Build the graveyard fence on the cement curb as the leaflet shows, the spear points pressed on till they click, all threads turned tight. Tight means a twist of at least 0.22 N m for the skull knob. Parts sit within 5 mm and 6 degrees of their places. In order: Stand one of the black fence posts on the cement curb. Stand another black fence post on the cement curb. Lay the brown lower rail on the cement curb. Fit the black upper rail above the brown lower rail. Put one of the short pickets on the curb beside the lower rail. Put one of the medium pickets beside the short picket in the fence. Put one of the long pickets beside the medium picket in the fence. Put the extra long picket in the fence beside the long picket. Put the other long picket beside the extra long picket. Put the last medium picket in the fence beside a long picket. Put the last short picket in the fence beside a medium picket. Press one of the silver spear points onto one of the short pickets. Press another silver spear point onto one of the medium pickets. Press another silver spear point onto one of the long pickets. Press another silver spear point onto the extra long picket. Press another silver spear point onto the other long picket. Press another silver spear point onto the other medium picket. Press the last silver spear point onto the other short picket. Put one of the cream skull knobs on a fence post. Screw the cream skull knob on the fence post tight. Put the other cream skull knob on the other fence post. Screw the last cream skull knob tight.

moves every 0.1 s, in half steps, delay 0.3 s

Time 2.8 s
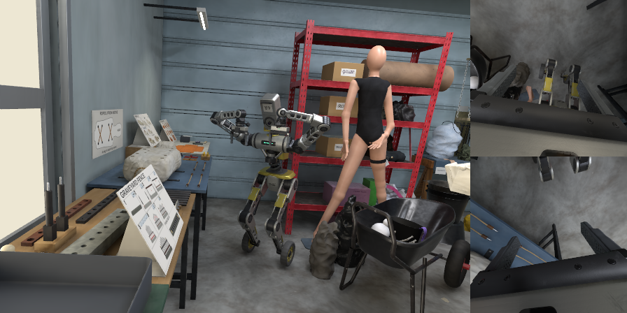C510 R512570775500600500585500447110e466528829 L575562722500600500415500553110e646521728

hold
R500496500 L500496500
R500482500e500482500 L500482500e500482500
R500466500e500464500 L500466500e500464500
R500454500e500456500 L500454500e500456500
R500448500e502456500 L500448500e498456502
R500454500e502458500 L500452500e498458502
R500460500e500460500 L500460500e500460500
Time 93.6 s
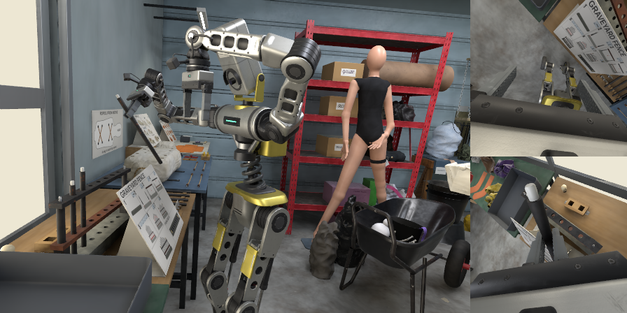C510 R396518534471573438425522562015e415517630 L472513465500600500445500584110e538471441

R482464405480484525500
R476474404480482525500
R469484408480482525500
R461502416483484523500
R456516429485486521500
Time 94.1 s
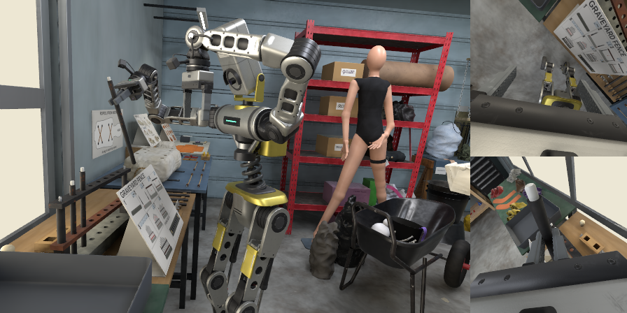C510 R393506508468553422412513545015e408518612 L472513465500600500445500584110e538471441

R461532454487490515500
R469542478491494510500
R484544493496496506500
R494538500
R500522500
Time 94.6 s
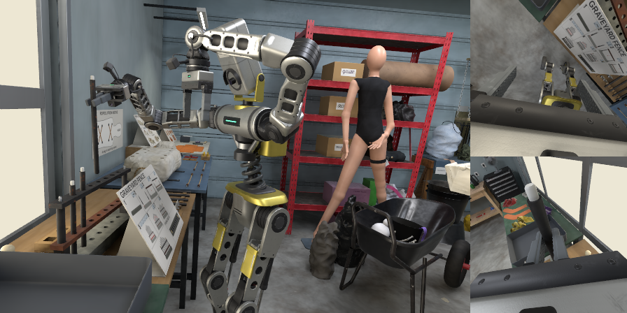C510 R383509489471536411405501532015e406525600 L472513465500600500445500584110e538471441

R500508500
hold
hold
hold
R500504500
R500508500500498500500
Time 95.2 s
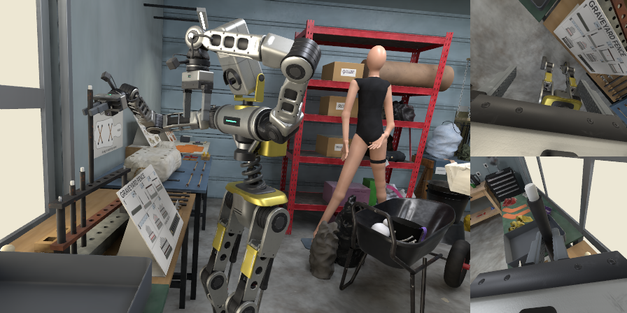C510 R382516488471534411405500531015e407530601 L472513465500600500445500584110e538471441

R500510500
R500510500
R500510500
R500508502
R500508502
R500508500
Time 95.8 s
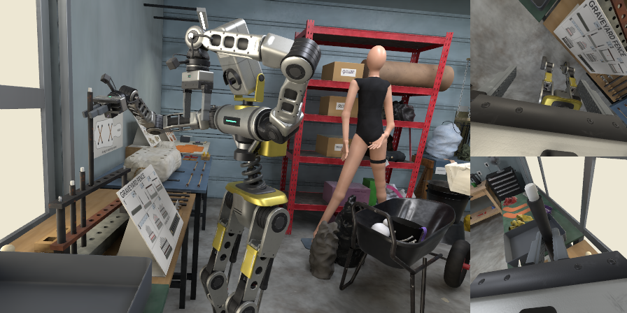C510 R382518488472534410405500530015e407531602 L472513465500600500445500584110e538471441

hold
hold
hold
R500522500e502504508
R500546500
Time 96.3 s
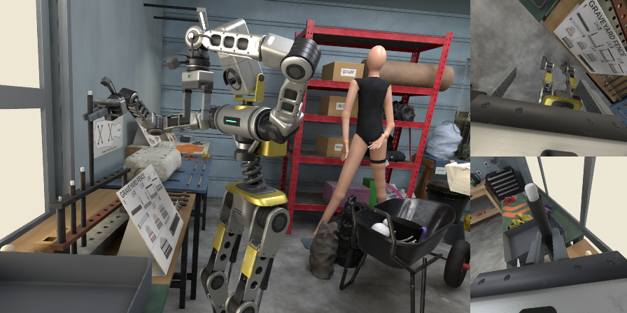C510 R382520489472534410405500530015e408532602 L472513465500600500445500584110e538471441

R500562500
R500570500
R500578500
R500580500
R500580500
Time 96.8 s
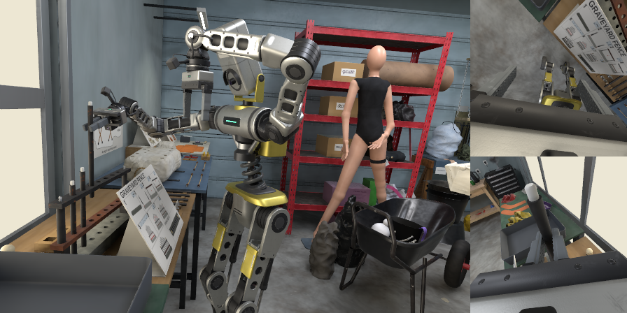C510 R382528488472534410405500530015e408535604 L472513465500600500445500584110e538471441

R498580500
R500578500
R500576500e512524505
R500568500
R500556500
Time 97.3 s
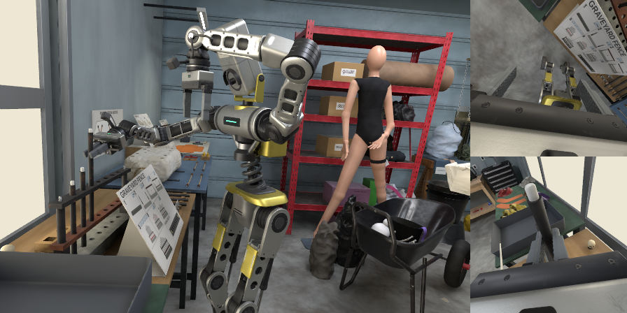C510 R382552488472534410405500530015e412545607 L472513465500600500445500584110e538471441

R500546500
R500538500
R500530500
R500522500
R500512500
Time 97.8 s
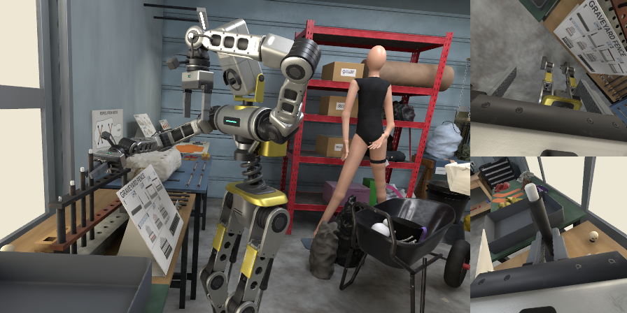C510 R382569488472534410405500530015e415551607 L472513465500600500445500584110e538471441

hold
hold
R500500500500500500512
hold
R500496502
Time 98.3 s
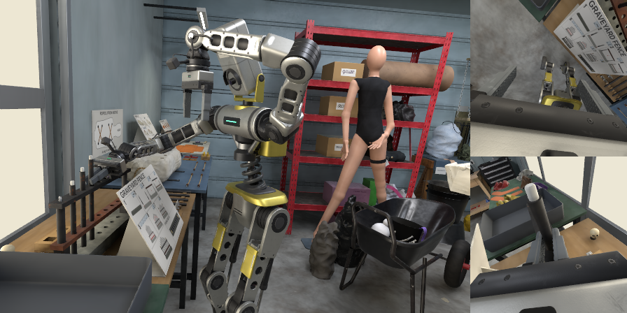C510 R382573488472534410405500530015e416553607 L472513465500600500445500584110e538471441

R505480514
R508460529
R511448543502502496500
R511444555506506492500
R503460576511510485500e502452562
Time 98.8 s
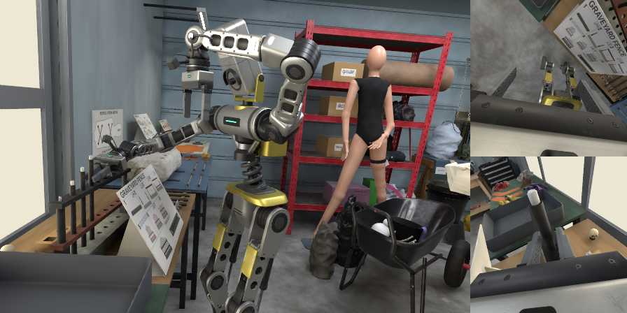C510 R382570490472534410405500530027e416553608 L472513465500600500445500584110e538471441

R494478598515514479500e508442575
R490496608520518475500e516444575
R490508608520518475500
R488514603520518475500
R486518601520518473500
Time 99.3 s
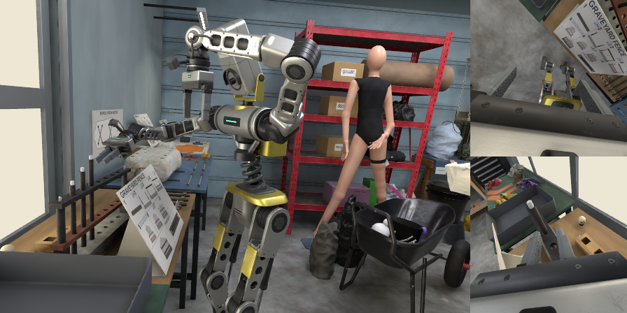C510 R383559511469546417408509539027e417542624 L472513465500600500445500584110e538471441

R486522599520518473500
R488524597520518473500
R488526593520518473500
R490528592520518475500
R490528592520518475500
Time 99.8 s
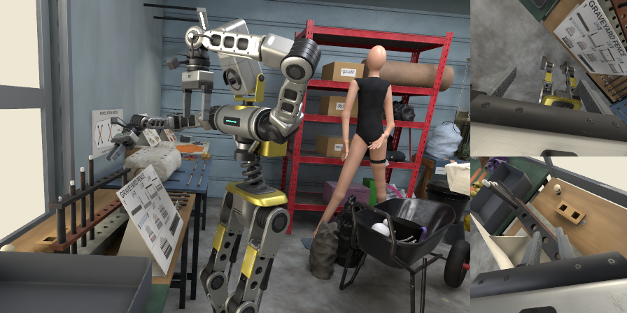C510 R379564539470568433420521557027e424530641 L472513465500600500445500584110e538471441

R490530592520518475500
R493530590520518473500
R493532588520518473500
R495534586520518475500
R495536586520518475500
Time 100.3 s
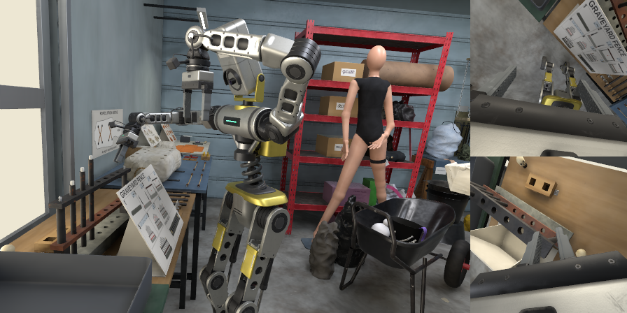C510 R376571565478585452438526574027e431522649 L472513465500600500445500584110e538471441

R497538588522518475500
R497540586522518475500
R499544586520518475500
R501548586520518473500
R501552584520518473500
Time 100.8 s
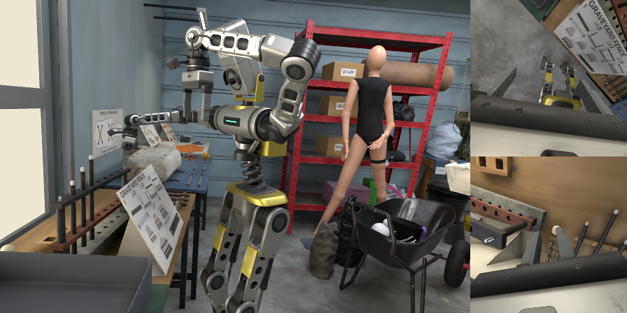C510 R375581589494596472458523588027e433520651 L472513465500600500445500584110e538471441

R503556582520518475500
R507564581520518475500
R511570577520518475500
R518578567519516477500
R523586555517516479500
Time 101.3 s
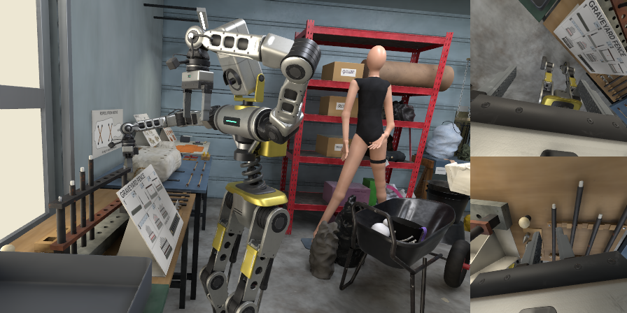C510 R375595612515598489479514597027e431524649 L472513465500600500445500584110e538471441

R526588536515512483500
R529586518511508489500e487534475
R528574508
R522560503502502500500
R518548501
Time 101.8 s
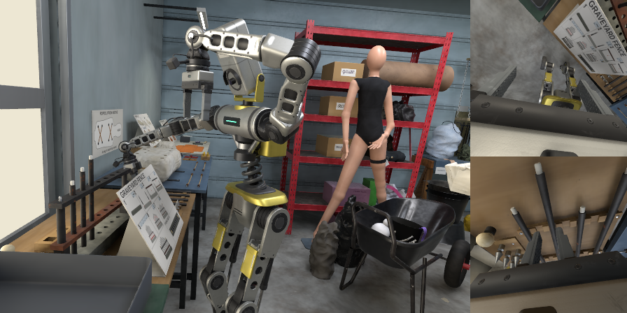C510 R381618627533594500495502600027e427535642 L472513465500600500445500584110e539471441

R514538499
R510532499
R508524500
R506514500
hold
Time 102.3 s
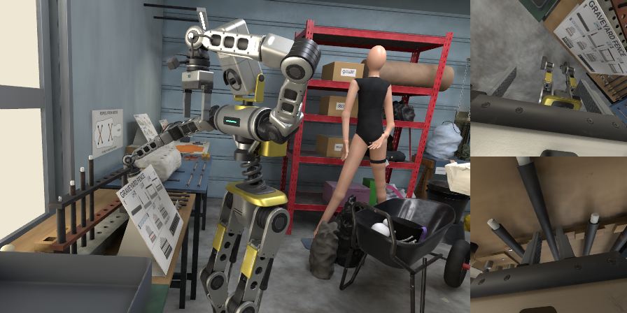C510 R386633628535594501496500600027e426541639 L472513465500600500445500584110e538471441

hold
R500500500500500500473
hold
hold
hold
R500496500
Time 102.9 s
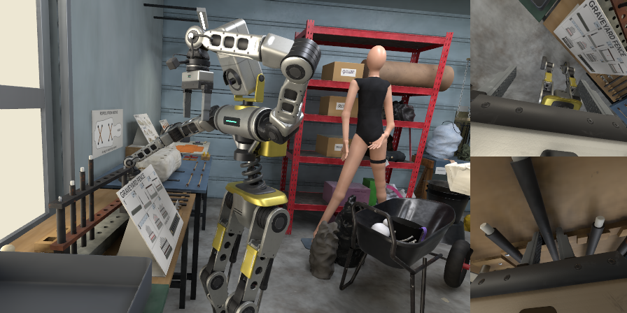C510 R387635628534594501496500600022e426542638 L472513465500600500445500584110e538471441

R500474500
R500450498
R510430497496496504500
R520418493494494508500
R525408485491492511500
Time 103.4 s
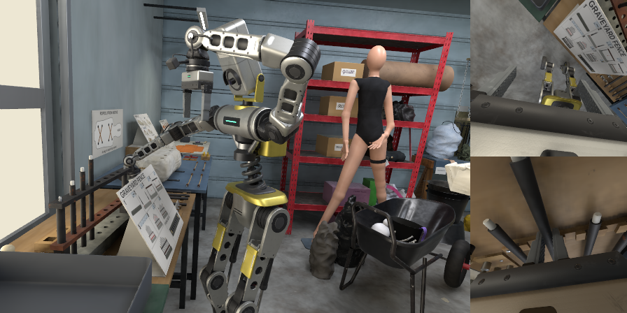C510 R387631628534594501496500600015e427541640 L471513465500600500445500584110e538471441

R524400475489490513500
R520398467487490513500
R516402461487490513500
R513404453487488515500
R513404449487488515500
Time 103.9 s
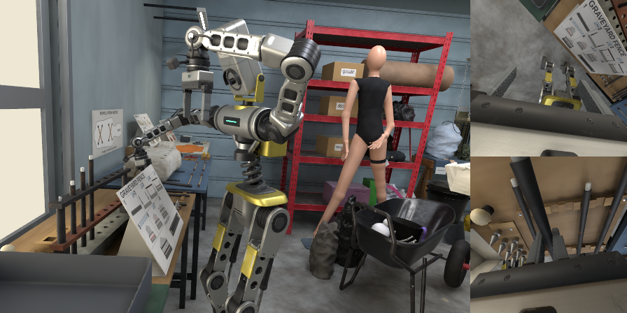C510 R393607624524597497488506599015e435521652 L472513465500600500445500584110e538471441

R511406445485488515500
R508410440485486517500
R506412434485486517500
R506414432485486517500
R504416430485486519500
